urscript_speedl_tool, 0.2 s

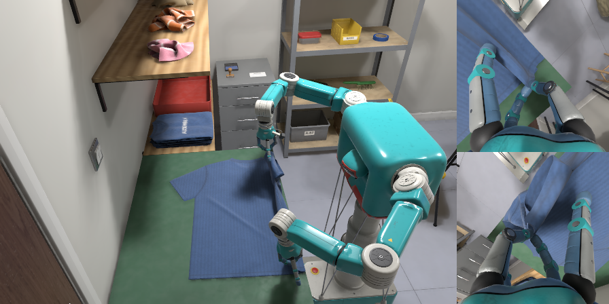R 137 937 1240, 8 100 0, -100 8 -4, 0, tips 0 -8 121, 83 0 119, 0 4 119, -83 0 119. L 183 1041 719, 22 97 1, 97 -22 6, 0, tips 0 -1 121, 75 0 122, 0 -11 121, -84 0 118. Base. Camera 1112, -3 61 79, 100 4 0

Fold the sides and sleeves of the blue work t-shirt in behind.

speedl(in_tool([-0.001, 0.103, 0.091, 0.03, 0.00, 0.00]), a=5) # right
rq_move(255) # right
set_thumb([0.000, 0.000, 0.000]) # right
set_index([0.000, 0.000, 0.000]) # right
set_middle([0.000, 0.000, 0.000]) # right
set_ring([0.000, 0.000, 0.000]) # right
speedl(in_tool([0.000, -0.034, 0.018, -0.17, 0.00, -0.01]), a=5) # left
rq_move(255) # left
set_thumb([0.000, 0.000, 0.000]) # left
set_index([0.000, 0.000, 0.000]) # left
set_middle([0.000, 0.000, 0.000]) # left
set_ring([0.000, 0.000, 0.000]) # left
set_base([0.000, 0.000, 0.00])
